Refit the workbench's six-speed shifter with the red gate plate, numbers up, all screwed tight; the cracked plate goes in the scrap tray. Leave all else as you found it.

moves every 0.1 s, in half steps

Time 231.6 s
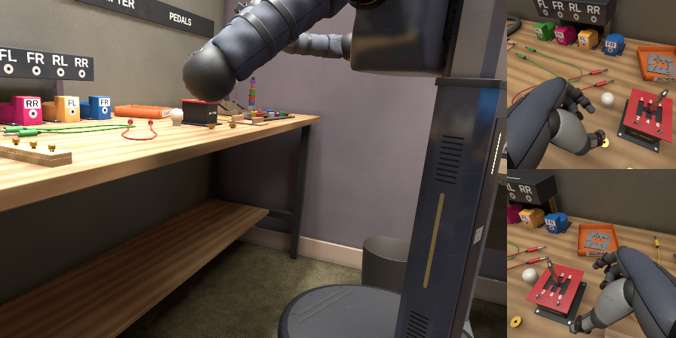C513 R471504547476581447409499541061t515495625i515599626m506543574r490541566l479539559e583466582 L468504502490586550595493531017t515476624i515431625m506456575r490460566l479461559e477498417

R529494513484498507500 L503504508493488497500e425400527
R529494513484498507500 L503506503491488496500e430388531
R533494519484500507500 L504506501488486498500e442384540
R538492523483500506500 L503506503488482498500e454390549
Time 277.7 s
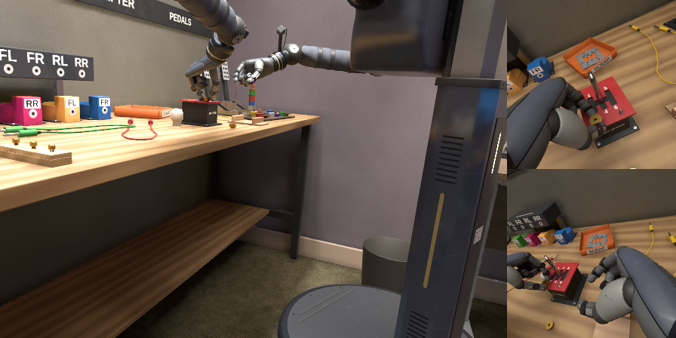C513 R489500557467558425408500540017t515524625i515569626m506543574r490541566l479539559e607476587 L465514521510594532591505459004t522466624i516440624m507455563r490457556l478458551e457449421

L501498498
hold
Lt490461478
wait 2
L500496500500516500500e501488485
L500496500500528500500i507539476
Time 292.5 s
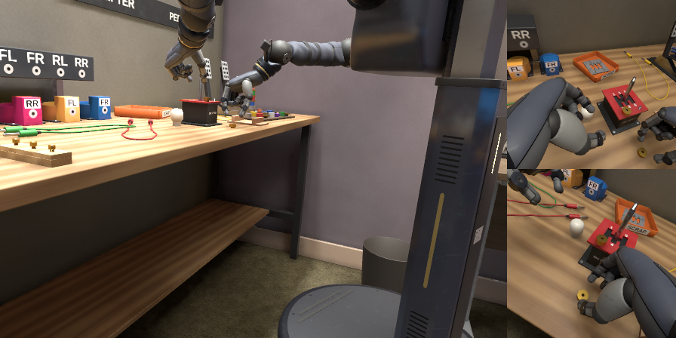C513 R485524520491594467404500527017t515524625i515569626m506543574r490541566l479539559e578471577 L460501496531571563589502455018t515476624i515430625m506457574r490459566l479460559e478448378

L502494462529488481500l500501501
L502496467525490484500
L501498481514494491500
L501498496506498496500
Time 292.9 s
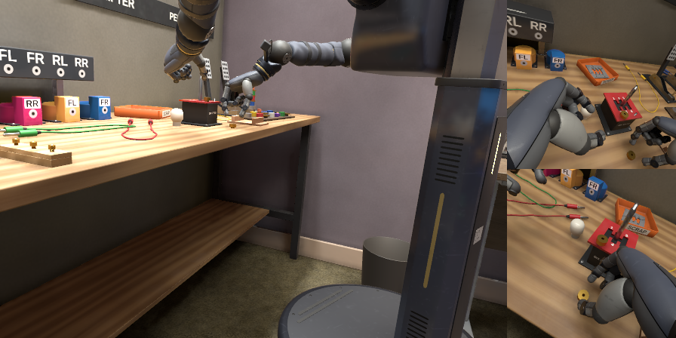C513 R485524519491594467404500527017t515524625i515569626m506543574r490541566l479539559e578471577 L461499490532558575592500460018t515476624i515430625m506457574r490460566l479461560e487449371

hold
hold
L500500500
hold
R501508498
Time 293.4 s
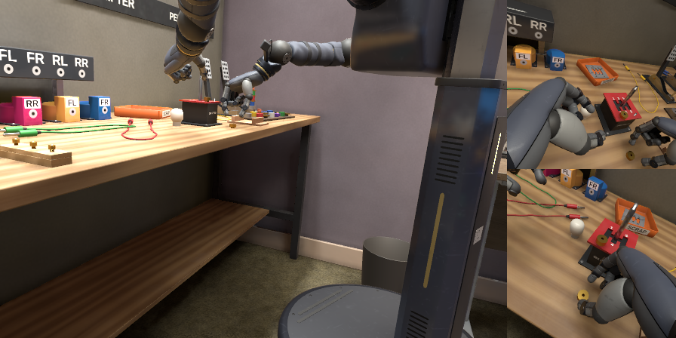C513 R485524520491594467404500527017t515524625i515569626m506543574r490541566l479539559e578471577 L461499490533557575592500460018t515476624i515430625m506457574r490460566l479461560e487449371

R499524497
R499534497
R501532498
R501522498
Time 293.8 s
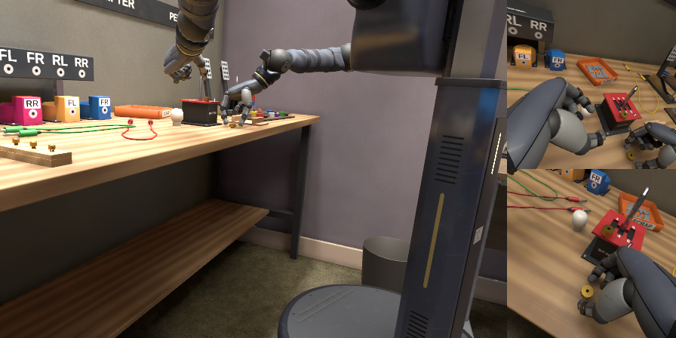C513 R485530519491594467404500527017t515524625i515569626m506543574r490541566l479539559e578475576 L461499490533557575592500460018t515476624i515430625m506457574r490460566l479461560e487449371

R500508500
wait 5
R500498500
hold
hold
hold
Rt500505500i500494500 Lt500508500i500492500
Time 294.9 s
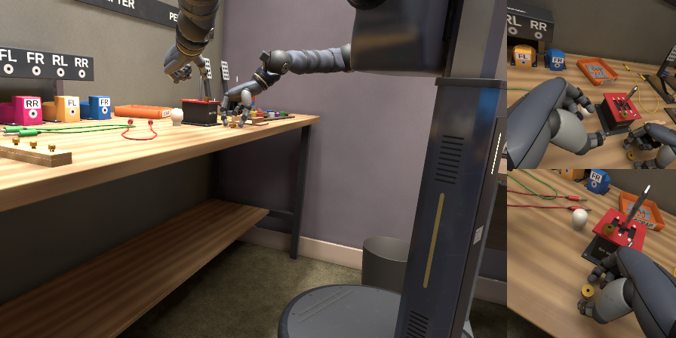C513 R485531519491594467404500527017t515524625i515569626m506543574r490541566l479539559e578476576 L461499491533557575592500460018t515476624i515430625m506457574r490460566l479461560e487449371

hold
Rt500505500i500493500
R502500501t500505500i500493500
Rt500505500i501493500
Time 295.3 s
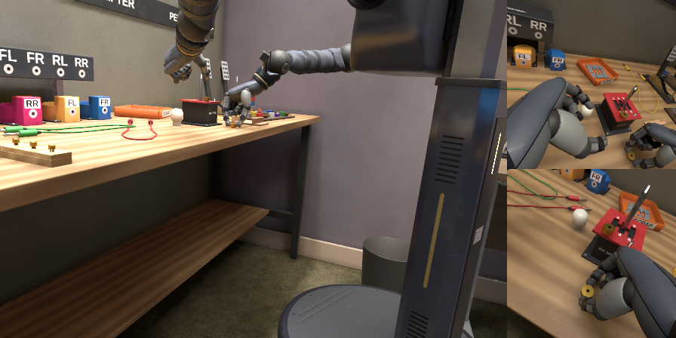C513 R485531519491594467404500527008t515529625i515562626m506543574r490541566l479539559e579476576 L461499490533557575592500460029t515484624i515422625m506457574r490460566l479461560e487449371

Rt500500499i500497499
R500500500t500506498i501493497m500500499r500500499
Rt501513496i502488495m500500497r500500497l500500497
Rt502518495i503485495l501500497
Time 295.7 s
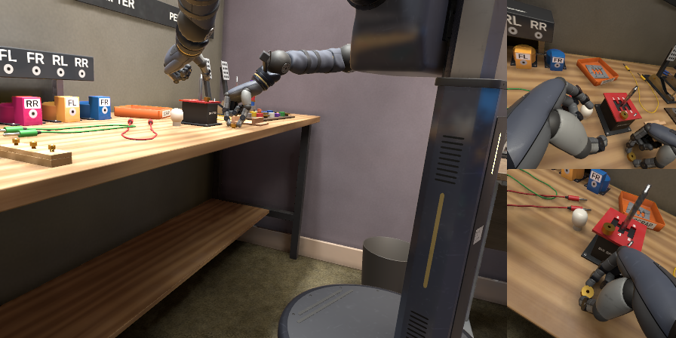C513 R485531519491594467404500527007t515530624i516559625m506544572r490541564l478539558e579476576 L461500491533557575592500460029t515484624i515422625m506457574r490460566l479461560e487449371

Rm500500497r500500497
Rm500500497r500500497l501501498
Rt501515495i502484494m500500497l501500498
Rm500500497r500500497l500500498
Rm500500497r500500497l500500498
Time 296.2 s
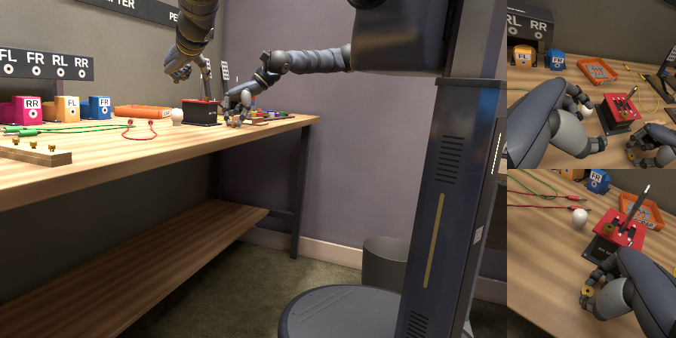C513 R485531519491594467404500527006t515531624i517560626m506544568r490541560l479540555e579476576 L461499490533557575592500460029t515484624i515422625m506457574r490460566l479461560e487449371

R500490500
R500476500m500500497r500501497l500501498e496482505
R500458500e496470509
R502446501m500500497l500501498e498466512
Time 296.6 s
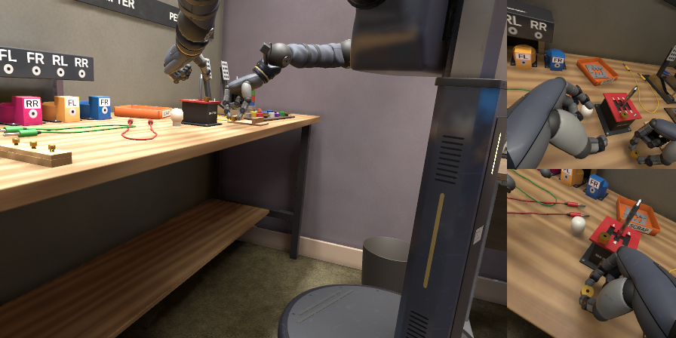C513 R485524519491594467404500527006t515531624i517560626m506544565r490541557l479541552e578472577 L461499490533557575592500460029t515484624i515422625m506457574r490460566l479461560e487449371

R499432502e496460511
R493418506t502515495m500501498r499501499l500501499e494452510 Le501508498
R482428514e493456508
R468460528e487472499
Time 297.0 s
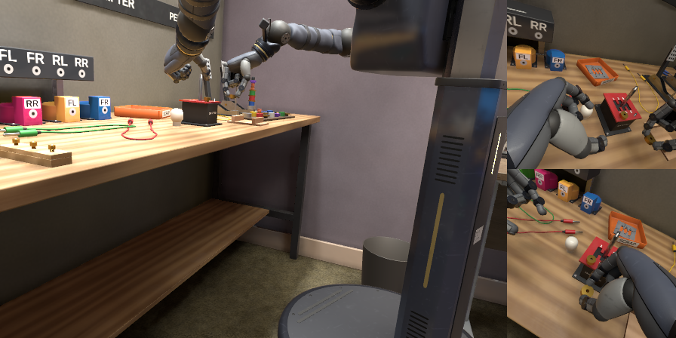C513 R482509522491594467404500527006t516531624i517560626m506545563r490542556l478542551e577463579 L461499490532557575592500460029t515484624i515422625m506457574r490460566l479461560e487450370

R455488539e487484495
R451502543
R456506541
R461506534
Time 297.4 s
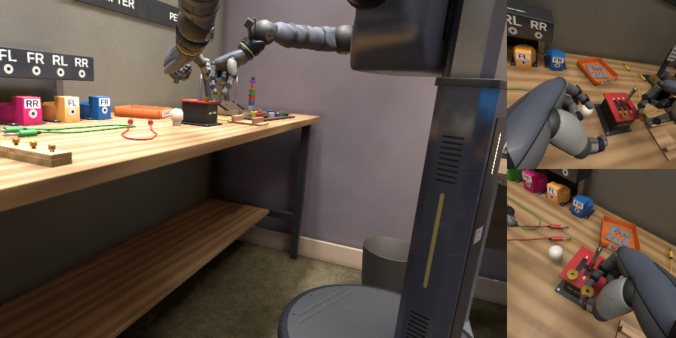C513 R472509530491594467404500527007t516531624i517560626m506545563r490542556l478542551e573461577 L461500491532557575592500460029t515484624i515422625m506457574r490460566l479461560e487450370

R474504524
R489502511
hold
hold
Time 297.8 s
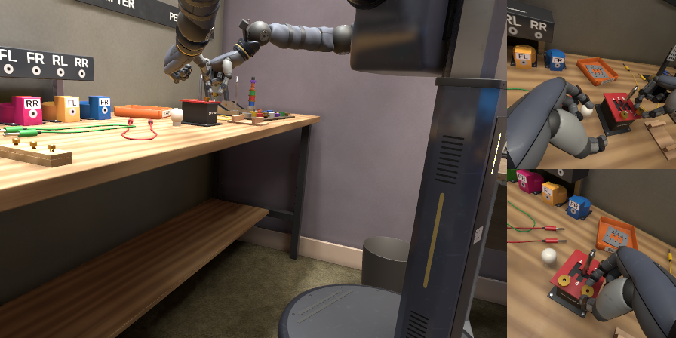C513 R470510532491594467404500527007t516531624i517560626m506545563r490542556l478542551e571461575 L461499491533557575592500460029t515484624i515422625m506457574r490460566l479461560e487450370

hold
hold
L500502500
R500500500 L498502499
hold
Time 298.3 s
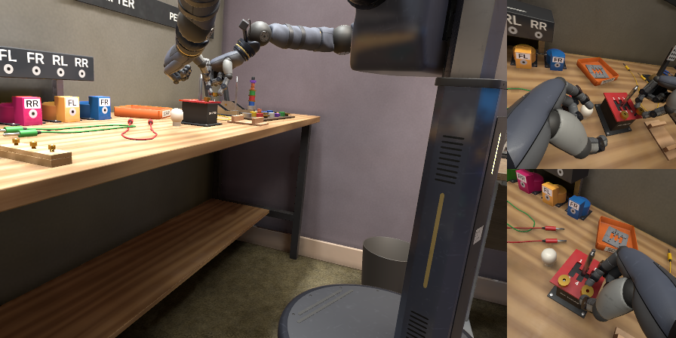C513 R470510533491594467404500527007t516531624i517560626m506545563r490542556l478542551e571461575 L461500490533557575592500460029t515484624i515422625m506457574r490460566l479461560e487450370

hold
hold
R500502500
R498504499
hold
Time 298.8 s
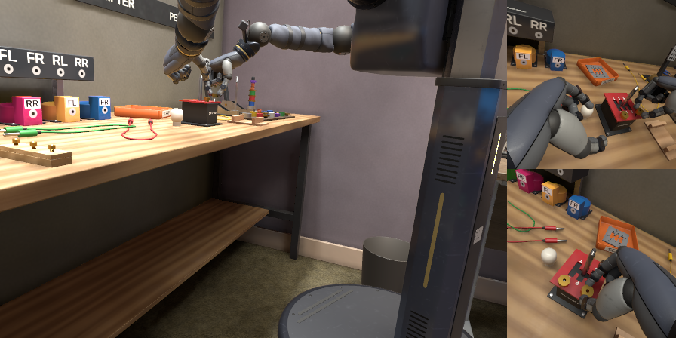C513 R469510532491594467404500527007t516531624i517560626m506545563r490542556l478542551e571462575 L460500490533557575592500460029t515484624i515422625m506457574r490460566l479461560e487450370

hold
Rt503515496r500501499
hold
hold
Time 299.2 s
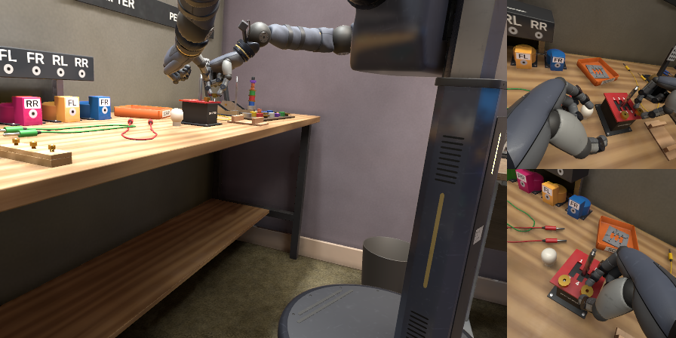C513 R469510532491594467404500527007t517530624i517559625m506545563r490543556l478542551e571462575 L460500490533557575592500460029t515484624i515422625m506457574r490460566l479461560e487450370

R499502502
R499504502
R502506501
R502506501
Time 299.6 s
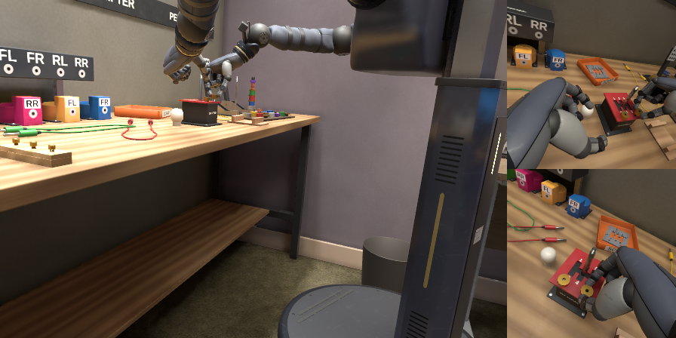C513 R469511533491594467404500527007t518531624i517559625m506545563r490543556l478542551e571462575 L460500490533557575592500460029t515484624i515422625m506457574r490460566l479461560e487450370

R500508500
R500508500t500515495
hold
hold
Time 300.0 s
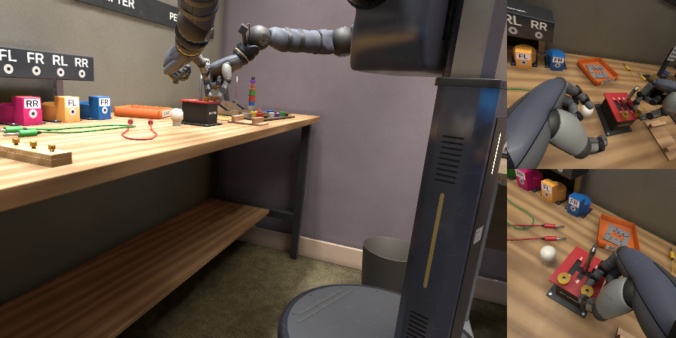C513 R469512533491594467404500527007t517530624i517559625m506545563r490543556l478542551e571463575 L460500490533557575592500460029t515484624i515422625m506457574r490460566l479461560e487450370

R503500499500516500500
R503500499500532500500
R503500499500538500500
R503500499500538500500e490502492
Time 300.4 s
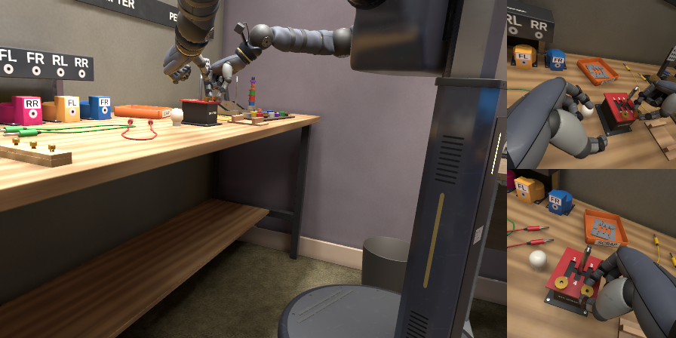C513 R469512533484594470412500548007t517530624i517559625m506545563r490543556l478542551e571464574 L460500490533557575592500460029t515484624i515422625m506457574r490460566l479461560e487450370

R503500499500538500500
R501500496500540500500
R501500496500540500500
R501500498500536500500
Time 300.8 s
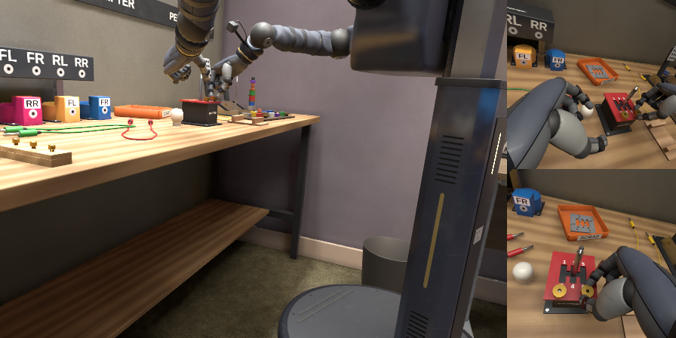C513 R469512533475594476430500572007t516530624i517559625m506545563r490543556l478542551e567465571 L460500490533557575592500460029t515484624i515422625m506457574r490460566l479461560e487450370

R501500498500522500500
hold
hold
R501500498t502512497i501489496 L501500498
R500502496t500504499i500496499 L501500498
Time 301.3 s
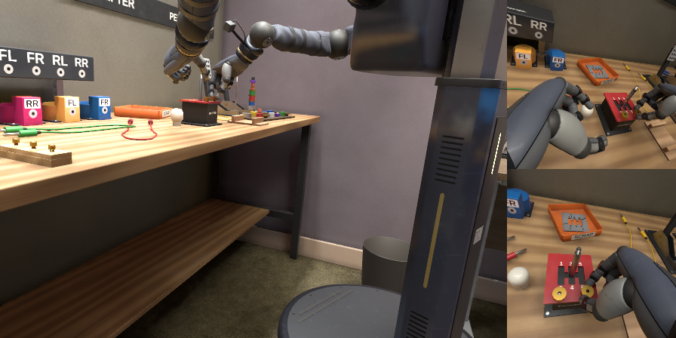C513 R470512533474594478435500576007t516530624i517560625m506545563r490543556l478542551e566466569 L460500490533557575592500460029t515484624i515422625m506457574r490460566l479461560e487450370

R492502488t500499500i500501500
R484502479t500497500i500502500e482494485
R494500470t501496500i500503500
R511500472t500498500i500505500m500500502r500499501l500499501
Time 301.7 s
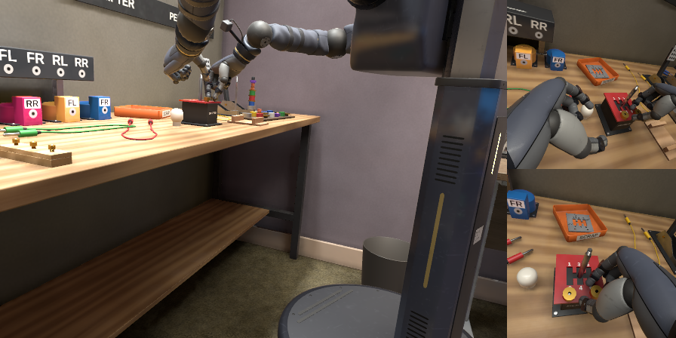C513 R468513529474594478435500576010t516528624i516562626m506545563r490543556l478542551e563465567 L460500490533557575592500460029t515484624i515422625m506457574r490460566l479461560e487450370

R520500499i499504500r500499502l500500503
R521500529m500498507r500498506l500499503
R529500530m500498507l501497504 L501500503
R536502524m500500506l501498503
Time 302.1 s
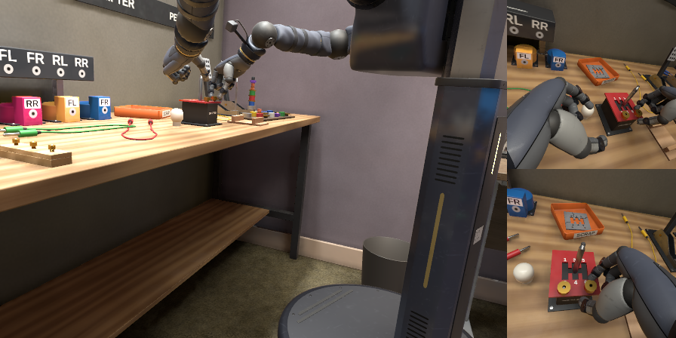C513 R472513531474594478435499576015t515528624i515572627m506543569r490541561l478540554e567466570 L460500490533557575592500460029t515484624i515422625m506457574r490460566l479461560e487450370

R509500531i499493498m500501503r500500502l501499503e516496515
R473498541i500494498r500500502e497490501
R466500515i500498500m500500502r500500502l500500502e485492490 L498500499
R475502482i500500501r500500502l500500502
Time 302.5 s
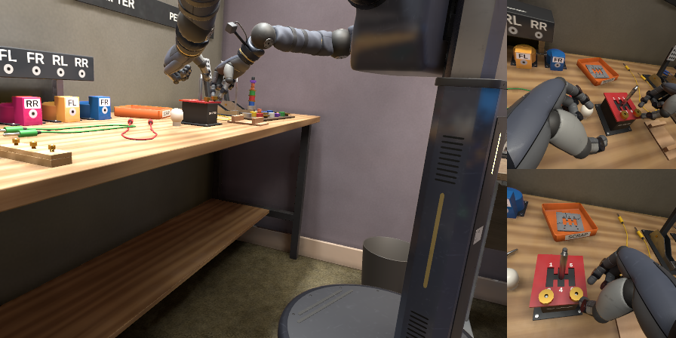C513 R470513537474594478435500576012t513527624i515565625m507544572r490541563l479539557e568465571 L461500490533557575592500460029t515484624i515422625m506457574r490460566l479461560e487450370

R471498474i500501501m500500502r500500502
R466500478t505502501 L501500498
R491502469500500500500t506506500
R527500459t504506500
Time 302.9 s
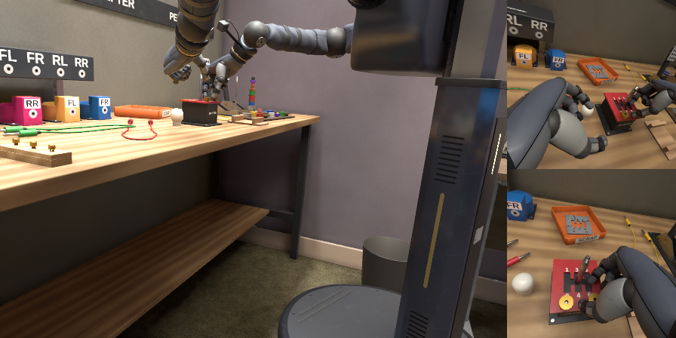C513 R466513530475594478435500576013t515526625i515566626m507544573r490541565l478539559e563466567 L460500490533557575592500460029t515484624i515422625m506457574r490460566l479461560e487450370

R535498486t501502500e514500514
R528498522t499500500r500500501e523494524
R530500529t498499500
R534502522
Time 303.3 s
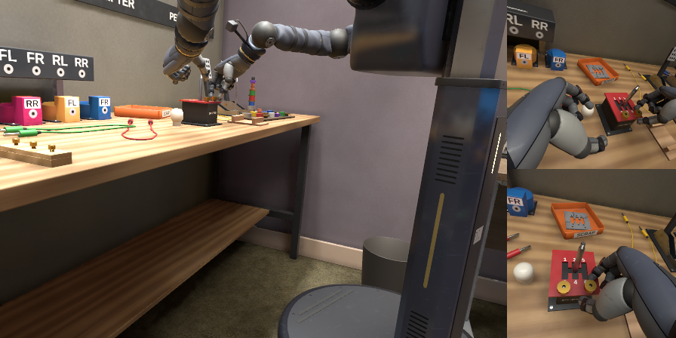C513 R472513531474594478435500576014t516528625i515572627m507544574r490541566l478539559e567465571 L460500490533557575592500460029t515484624i515422625m506457574r490460566l479461560e487450370

R507500531i499493498
R473500541i500493498
R466500515i500498499l501500501
R474500479m500500501e476496480
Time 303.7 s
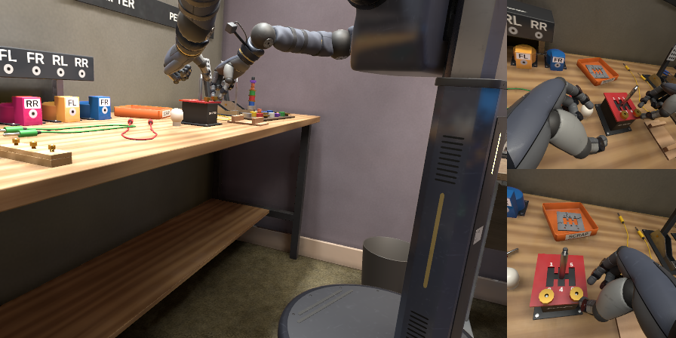C513 R471513537474594478435500576011t515528625i515565625m507544574r490541566l478539559e568466571 L461500490532557575592500460029t515484624i515422625m506457574r490460566l479461560e487450370

R471498474i500501501e471492476
R467500479t506502500
R493500469t507505499
R527502459t504506499
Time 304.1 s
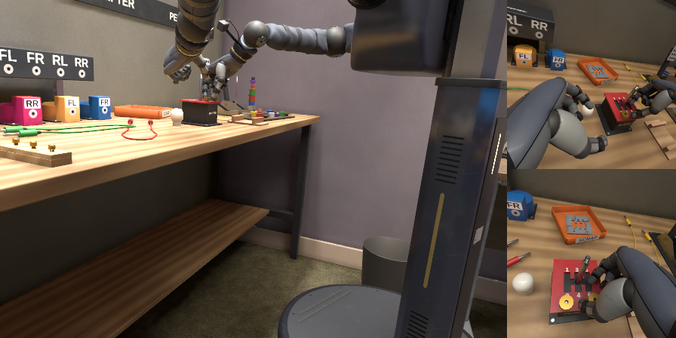C513 R466513530475594478435500576013t515526625i515566626m507544574r490541566l479539560e563465567 L460500490533557575592500460029t515484624i515422625m506457574r490460566l479461560e487450370

R534500485t501502500
R528498522t499500500
R530500529t498499500
R536502524e529496526
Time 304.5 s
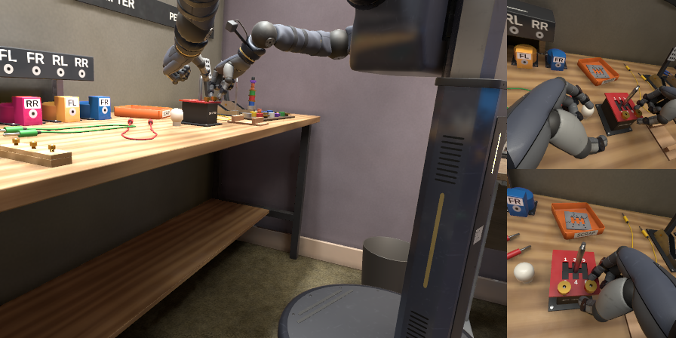C513 R472513531474594478435500576015t516528624i515572627m507544574r490541566l479539560e567466571 L460500490533557575592500460029t515484624i515422625m506457574r490460566l479461560e487450370

R510500530i500493498e514494514
R473498541i500494498e499492502
R466500517i500499499e485492490
R474500479i500501500
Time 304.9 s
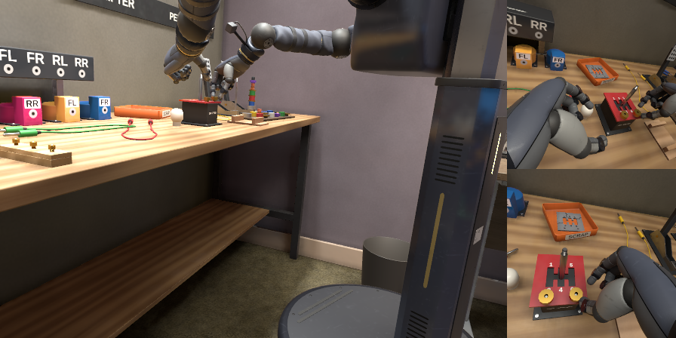C513 R471513537474594478435500576011t515528624i515565625m507544574r490541566l479539560e568465571 L461500490532557575592500460029t515484624i515422625m506457574r490460566l479461560e487450370

R471498474
R466500476t507502501
R491502469t507506500
R527502459t505506500
